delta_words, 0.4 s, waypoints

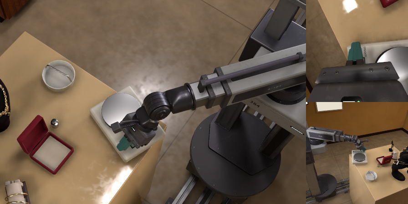R 19 1457 518, -50 77 -40, -62 0 79, 0. Camera 1527, 7 91 42, 100 -7 0

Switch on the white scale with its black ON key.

R left 2 down 7 near 2 tipaway 2 tipright 3 open 1
